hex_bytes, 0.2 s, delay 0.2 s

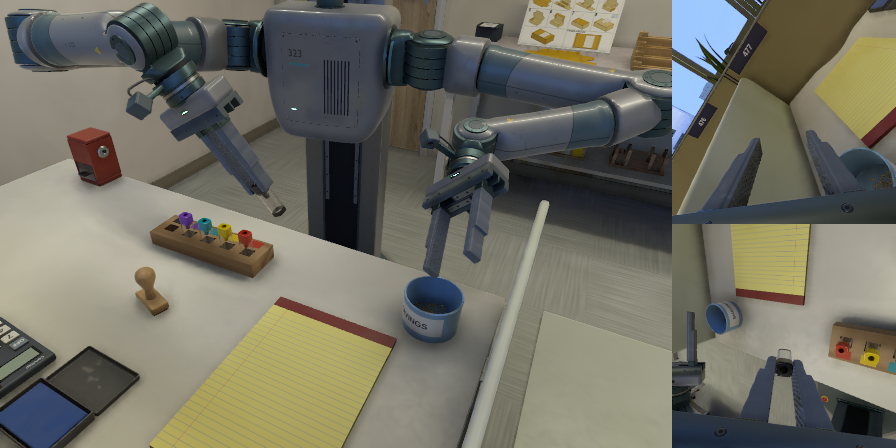R -125 341 643, 53 85 -3, -73 48 49, 21. L 161 376 491, -30 27 -91, -60 69 40, 60. Base. Camera 531, 0 54 84, 100 -1 0

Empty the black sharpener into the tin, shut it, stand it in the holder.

7FFA5778870B8487D9FFF800800800800800800882800800800
